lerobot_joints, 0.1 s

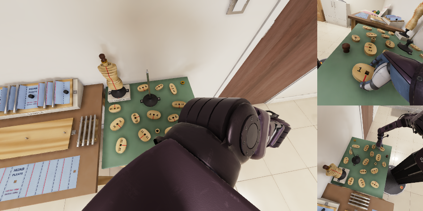R joints -44 39 19 72 110 -65 -86, 102 -371 13, -22 36 -91, 85 52 0, 32, tips 13 8 105, 13 69 106, 5 37 62, -8 34 55, -18 33 50. Torso joints 766. Base. Head -49 61. Camera 92 -53 730, 32 -37 -87, -76 -65 0
{"j1.pos": -44.4, "j2.pos": 39.3, "j3.pos": 19.1, "j4.pos": 72.3, "j5.pos": 109.6, "j6.pos": -65.1, "j7.pos": -86.4, "grip.pos": 39, "thumb_x.pos": 12.7, "thumb_y.pos": 8.3, "thumb_z.pos": 104.8, "index_x.pos": 12.9, "index_y.pos": 68.5, "index_z.pos": 105.7, "middle_x.pos": 5.1, "middle_y.pos": 36.5, "middle_z.pos": 62.1, "ring_x.pos": -8.3, "ring_y.pos": 33.8, "ring_z.pos": 55.0, "little_x.pos": -18.0, "little_y.pos": 32.9, "little_z.pos": 49.6, "t1.pos": 766.4, "forward.pos": 0.0, "left.pos": 0.0, "turn_left.pos": 0.0, "pan.pos": -49.2, "tilt.pos": 60.6}

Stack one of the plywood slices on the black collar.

{"j1.pos": -45.4, "j2.pos": 39.5, "j3.pos": 19.6, "j4.pos": 73.7, "j5.pos": 109.7, "j6.pos": -64.9, "j7.pos": -85.6, "grip.pos": 19, "thumb_x.pos": 13.7, "thumb_y.pos": 22.5, "thumb_z.pos": 102.8, "index_x.pos": 13.9, "index_y.pos": 54.5, "index_z.pos": 103.7, "middle_x.pos": 5.1, "middle_y.pos": 36.5, "middle_z.pos": 59.8, "ring_x.pos": -8.3, "ring_y.pos": 33.9, "ring_z.pos": 52.5, "little_x.pos": -17.9, "little_y.pos": 32.9, "little_z.pos": 48.5, "t1.pos": 766.4, "forward.pos": -0.2, "left.pos": -0.1, "turn_left.pos": 0.0, "pan.pos": -49.1, "tilt.pos": 60.6}
